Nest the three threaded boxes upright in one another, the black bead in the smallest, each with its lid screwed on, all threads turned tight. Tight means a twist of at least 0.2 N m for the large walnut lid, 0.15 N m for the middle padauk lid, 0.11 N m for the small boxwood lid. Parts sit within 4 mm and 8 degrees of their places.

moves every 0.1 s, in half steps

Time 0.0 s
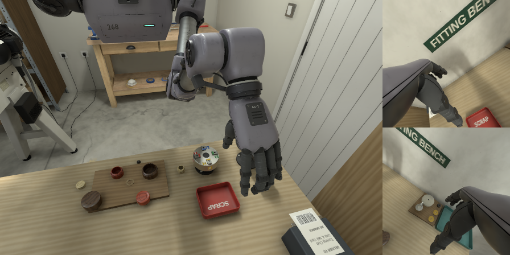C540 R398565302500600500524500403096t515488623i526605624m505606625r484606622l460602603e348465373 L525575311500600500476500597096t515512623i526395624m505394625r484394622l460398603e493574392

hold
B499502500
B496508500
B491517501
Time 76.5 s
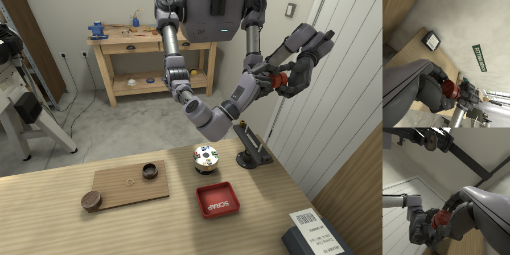C540 R561561377596497529495400507036t515522624i523573625m505573625r488543555l472541550e488587429 L568561380404500473478443579035t515479624i523427626m505430625r489460563l473462557e580598469

R498502502608502527500 L498498502392500473500i498519495m500515495r500500497l500500498
R500502502604502528500 L498498502397498474500l500500498
R500502502597502525500 L498498502403498477500t504470491r500500497l500500498
R500502500590504523500 L498500502408498478500l500499498
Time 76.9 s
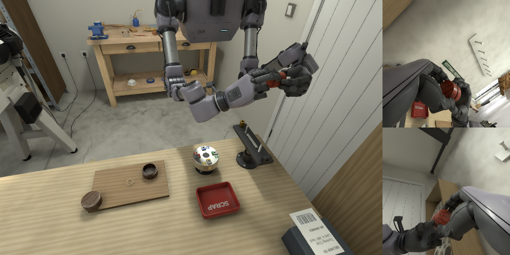C540 R560561378596497528515422440036t516522624i523573625m505572625r488543555l472541550e485605449 L568561380404500473473514595035t514479624i523428625m505430625r489460559l473462554e580607481

R500500500586504521500 L500500502412500479500r500499497l500499498
R500498498584502522500 L498500502414500479500
R500498498584502524500 L498500500416500478500r500499498l500499498
R500498498586502523500 L498502500416500476500
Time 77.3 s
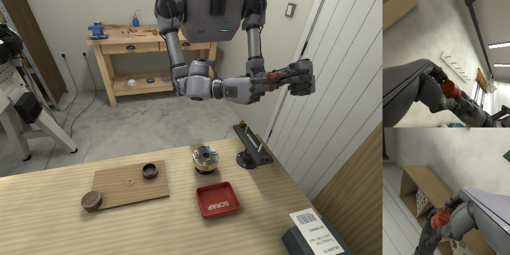C540 R560561378597498525524474406036t515521624i523572625m505571625r488543555l472541550e494609460 L568561380404501472481571568035t514479624i523428625m505430625r488459557l472461552e590608483

R502496498591502525500 L500502500411502475500
R504496497593502526500 L502500500405502476500t505470491r500498499l500499499
R503494495597500527500 L502500500399502475500
R502494498606500530500 L502502500392500471500
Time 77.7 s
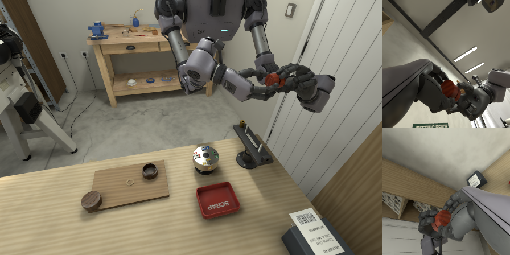C540 R560561378597500524522545413036t513521624i523571625m505572625r488543555l472541550e504603456 L568562380404500472498600505035t515479624i523427626m505430625r488457556l472460551e600598472

R501494496606500532500 L500500500392500471500
R501492496598500529500 L502500500403502473500
R500494498567500521500t507531491 L500502500435502480500
R498494498533500512500 L500502500469502490500
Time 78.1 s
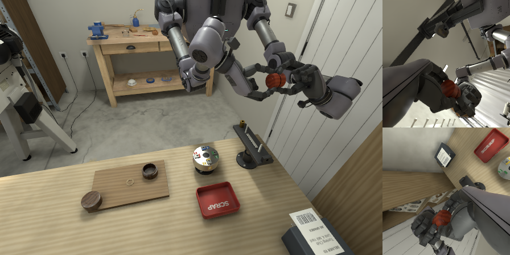C540 R560561377597503524509589454036t514522624i523573625m505573625r488543555l472541550e506592441 L568561379404498472513584448035t516479624i523427626m505430625r488457556l472460551e604578456

hold
R500498500500498500500
hold
R500496498 L500504500502500498500t502471491m500513495
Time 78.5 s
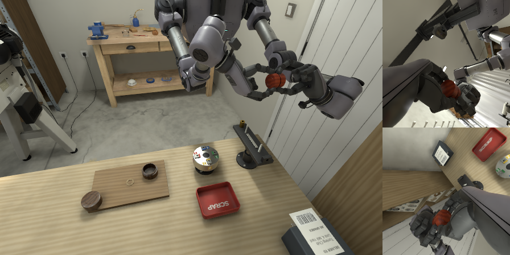C540 R560561378597503525508589455036t514522624i523573625m505573625r488543555l472541550e505591440 L568561380404499473514584447035t516479624i523427626m505430625r488457556l472460551e604576455

Lt501486497i499509498m500507498
Lt501500500i500499500m500501500
Lt501501500m500501500
Lt501501500m500500499
